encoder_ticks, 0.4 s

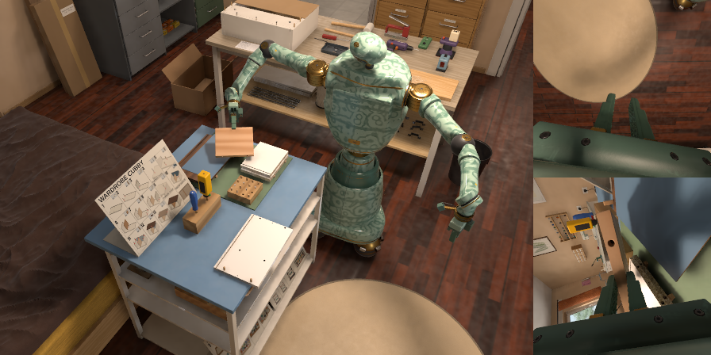R joints 83 111 -115 93 4 56 -55, 362 -559 134, 84 44 -33, -29 -16 -94, 16. L joints 89 52 -81 44 117 -103 97, 575 544 107, 0 1 -100, -96 29 1, 22. Torso joints 270. Base. Camera 1967 382 1562, -65 -31 -69, -43 90 0
2989,3310,735,3102,2094,2683,1418,16,3066,2640,1123,2546,3376,878,3150,22,270,0,0,2048

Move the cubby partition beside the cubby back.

3108,3415,643,3193,2343,2433,1364,0,3066,2641,1123,2546,3376,878,3150,22,270,0,0,2048
